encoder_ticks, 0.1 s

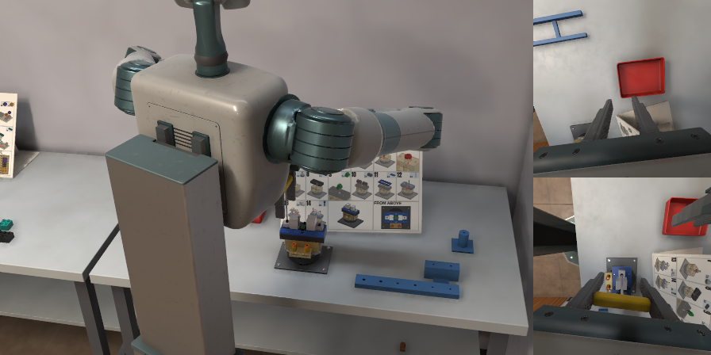R joints 71 7 -99 121 -112 91 10, 364 57 1030, 0 0 -100, 96 26 0, 79. L joints 71 50 -103 123 64 -75 11, 451 238 978, 0 0 -100, 92 39 0, 42. Torso joints 930. Base. Camera -837 -801 2019, 68 52 -52, 59 -81 -4
2855,2131,923,3426,770,3079,2161,79,2860,2612,875,3449,2776,1199,2177,42,930,0,0,2048

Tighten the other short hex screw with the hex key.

2912,2120,868,3429,793,3012,1722,69,2860,2612,875,3449,2775,1199,2177,42,930,0,0,2048
